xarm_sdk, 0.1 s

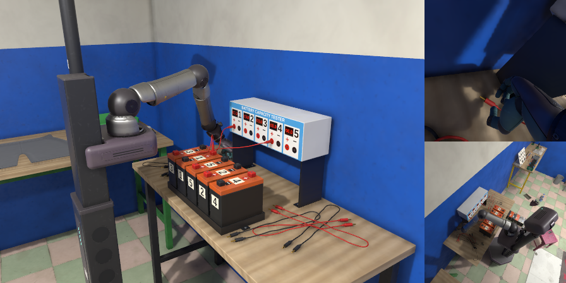R 645 163 834, 5 4 -100, 64 -77 0, 12, tips 17 28 106, 17 66 108, 6 44 74, -10 40 66, -22 39 59. Base. Camera -305 -1214 1502, 49 81 -32, 85 -52 -2
arm.set_servo_cartesian([645.1, 162.9, 834.1, -180.0, -3.6, 39.5])
arm.set_gripper_position(102)
arm.move_thumb(17.3, 28.3, 106.5)
arm.move_index(17.3, 66.0, 108.3)
arm.move_middle(6.1, 43.8, 74.0)
arm.move_ring(-9.8, 40.0, 66.1)
arm.move_little(-21.5, 38.9, 59.3)
base.move(0.0, 0.0, 0.0)

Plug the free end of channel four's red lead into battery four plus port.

arm.set_servo_cartesian([644.9, 163.0, 826.1, -179.8, -3.7, 38.4])
arm.set_gripper_position(105)
arm.move_thumb(17.3, 27.9, 106.5)
arm.move_index(16.9, 65.9, 108.2)
arm.move_middle(5.7, 44.0, 73.2)
arm.move_ring(-9.9, 39.9, 65.6)
arm.move_little(-21.3, 38.9, 59.4)
base.move(-0.1, 0.0, 0.0)
